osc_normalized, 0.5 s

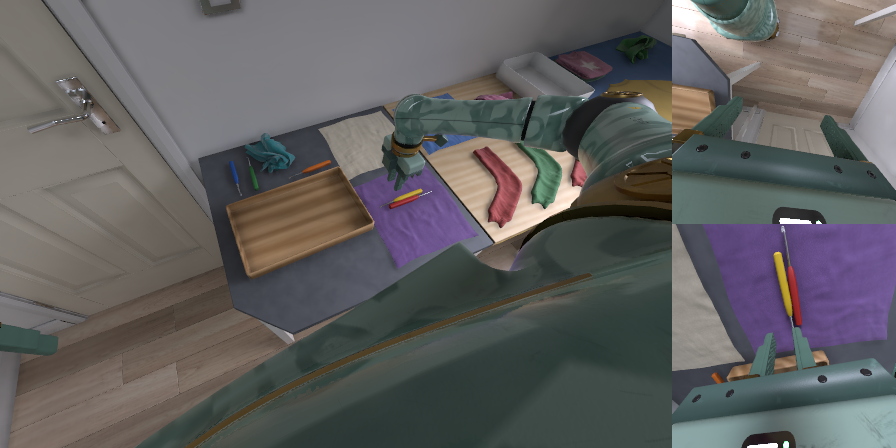R 417 -414 86, 1 -1 -100, -99 13 -1, 24. L 326 300 301, -1 0 -100, 17 99 0, 110. Base. Head -31 59. Camera 100 -35 653, 43 -27 -86, -52 -85 0

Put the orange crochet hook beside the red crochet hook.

[0.348, 0.404, 0.133, 0.000, 0.000, 0.000, 0.50, 0.000, 0.000, 0.000, 0.000, 0.000, 0.000, -1.00, 0.000, 0.000, 0.000, 0.000, 0.000]
